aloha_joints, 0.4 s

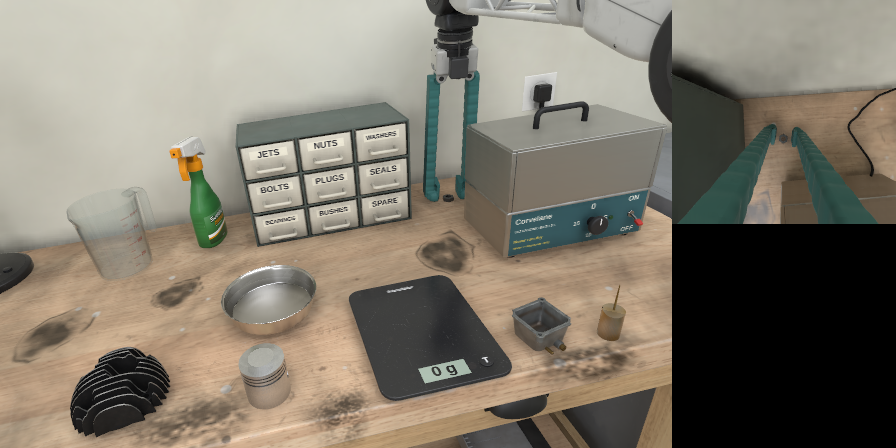R joints -50 53 36 -2 85 16, 806 873 26, 10 7 -99, 56 -83 0, 40. Torso joints 237. Camera -74 523 450, 70 54 -47, 56 -82 -10
[-0.875, 0.917, 0.620, -0.032, 1.489, 0.280, 0.21, 0.237]

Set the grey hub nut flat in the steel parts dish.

[-0.875, 0.919, 0.622, -0.033, 1.488, 0.282, 0.17, 0.236]
